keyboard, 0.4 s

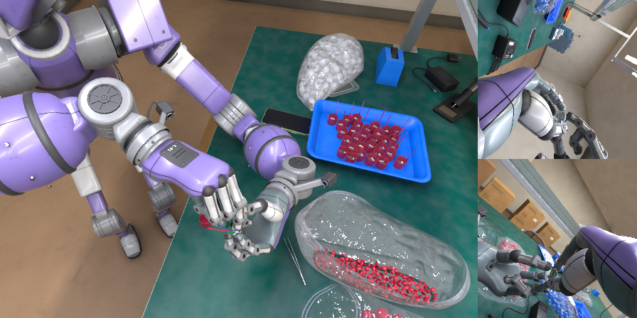R -13 405 196, 36 82 -44, 77 -53 -36, 6, tips 15 33 124, 15 63 125, 6 45 63, -10 43 56. L 2 423 195, -59 -74 -31, 16 -49 86, 17, tips 15 -29 124, 24 -59 125, 5 -61 125, -10 -43 56. Camera 1453, 1 80 61, 100 -1 0

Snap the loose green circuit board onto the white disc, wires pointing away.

R> d1 f2 w1 x6 L> x15
